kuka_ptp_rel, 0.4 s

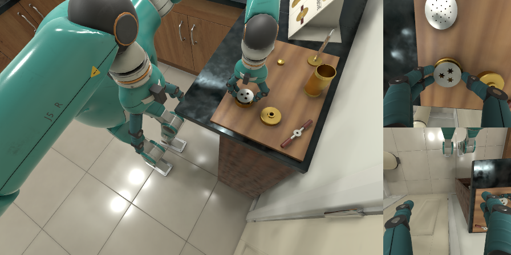R joints 146 71 -72 121 128 -98 -3, 351 -123 1039, 0 0 -100, 0 100 0, 126, tips 0 -75 146, 12 74 147, -12 74 147. L joints 144 67 -108 115 -69 72 71, 460 145 867, -1 2 -100, 100 3 -1, 50, tips 0 36 145, 12 -32 146, -12 -32 146. Torso joints 344. Base. Camera 552 -244 1407, -31 33 -89, 86 50 -11

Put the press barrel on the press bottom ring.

L: PTP_REL {A1 3.83, A2 2.12, A3 1.97, A4 -4.91, A5 5.01, A6 6.17, A7 3.16}
L: GRIP(85.0)
L: SET_thumb({thumb_x 0.0, thumb_y 16.0, thumb_z 0.2})
L: SET_index({index_x 0.0, index_y -18.5, index_z 0.1})
L: SET_middle({middle_x 0.0, middle_y -17.8, middle_z 0.1})
